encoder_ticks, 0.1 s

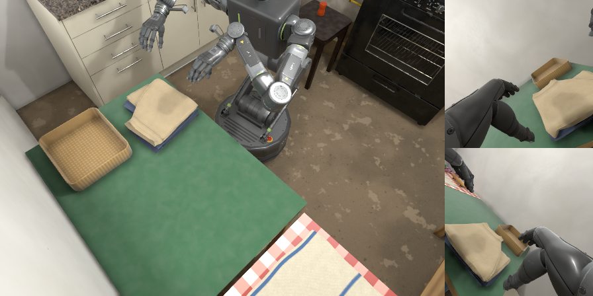R joints -22 87 45 139 58 -43 43, 458 -272 986, 49 17 -85, 81 28 52, 93, tips 15 -8 124, 21 101 126, 4 101 125, -13 101 121, -28 100 105. L joints 87 19 -68 132 19 -111 75, 470 3 986, 52 -6 -85, -85 10 -52, 95, tips 15 8 124, 21 -102 125, 3 -102 125, -12 -102 122, -27 -99 105. Torso joints 179. Base. Camera 1107 649 1871, -41 -34 -85, -63 77 0
1802,3033,2558,3627,2706,1558,2539,93,15,-8,124,21,101,126,4,101,125,-13,101,121,-28,100,105,3042,2260,1272,3552,2266,783,2902,95,15,8,124,21,-102,125,3,-102,125,-12,-102,122,-27,-99,105,179,0,0,2048

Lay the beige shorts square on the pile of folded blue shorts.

1817,3043,2573,3625,2734,1530,2537,96,15,-10,124,21,105,125,4,105,125,-13,106,122,-28,104,103,3049,2263,1298,3548,2295,784,2890,96,15,11,123,21,-105,125,4,-105,125,-12,-106,122,-28,-103,103,179,0,0,2048
